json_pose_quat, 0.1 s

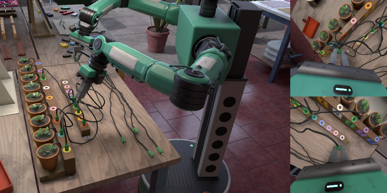R 652 -49 175, 30 19 -93, 89 -42 20, 12. L 587 348 210, 45 14 -88, -49 -78 -38, 12. Camera 465 1272 803, -11 -84 -54, -99 8 8
{"right": {"position": [0.652, -0.049, 0.175], "rotation": [0.004, 0.822, 0.541, 0.181], "gripper": 0.012}, "left": {"position": [0.587, 0.348, 0.210], "rotation": [0.141, -0.924, 0.297, -0.197], "gripper": 0.012}}

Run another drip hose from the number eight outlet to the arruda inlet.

{"right": {"position": [0.659, -0.040, 0.164], "rotation": [-0.036, 0.837, 0.496, 0.228], "gripper": 0.000}, "left": {"position": [0.626, 0.325, 0.218], "rotation": [0.080, -0.926, 0.272, -0.250], "gripper": 0.000}}
